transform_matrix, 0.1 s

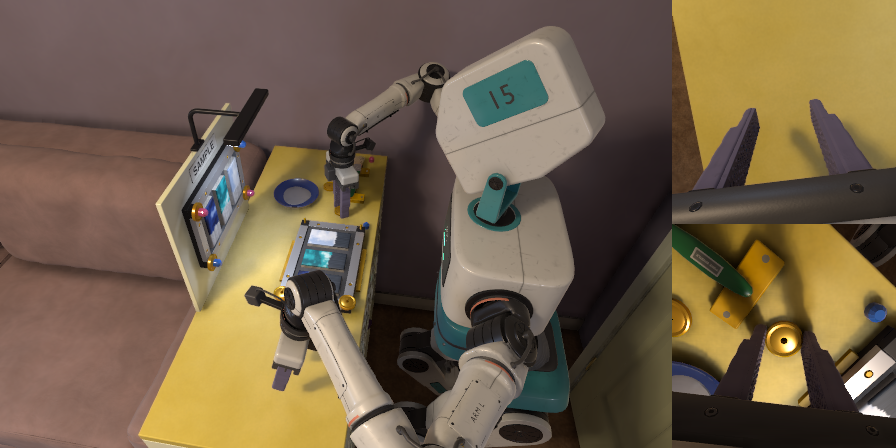R 424 -258 13, 1 0 -100, -53 85 0, 38. L 430 294 83, 24 1 -97, 4 -100 0, 56. Base. Camera 241 694 884, 15 -71 -69, -98 -20 0
right matrix: -0.851 -0.526 0.006 0.424 -0.526 0.851 0.001 -0.258 -0.006 -0.002 -1.000 0.013; gripper: 0.038
left matrix: 0.970 0.035 0.239 0.430 0.034 -0.999 0.009 0.294 0.239 -0.001 -0.971 0.083; gripper: 0.056
base: 0.000 0.000 0.000

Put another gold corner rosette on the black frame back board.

right matrix: -0.851 -0.526 0.007 0.424 -0.526 0.851 0.002 -0.258 -0.007 -0.002 -1.000 0.024; gripper: 0.000
left matrix: 0.970 0.035 0.239 0.429 0.034 -0.999 0.009 0.294 0.239 -0.001 -0.971 0.082
